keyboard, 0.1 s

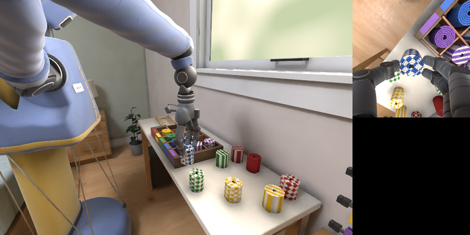R 31 309 581, 0 100 0, 49 -1 87, 45, tips 0 -34 176, 15 33 178, -15 34 177. Base. Camera 434, -1 31 95, 100 3 0

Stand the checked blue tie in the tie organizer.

> d7 r8 w16 q1 x15
